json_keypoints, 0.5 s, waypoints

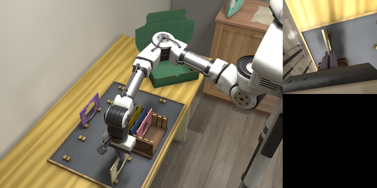R 571 336 104, 1 0 -100, 99 10 1, 4. Base. Camera 167 854 1052, 37 -62 -69, -85 -52 0
{"arm": {"points": [570.1, 336.5, 223.6, 558.9, 334.7, 103.5, 582.6, 337.1, 103.7]}, "base": [0.0, 0.0, 0.000]}

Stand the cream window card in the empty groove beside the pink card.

{"arm": {"points": [571.0, 337.1, 275.8, 561.8, 335.4, 155.8, 581.7, 337.4, 155.9]}}
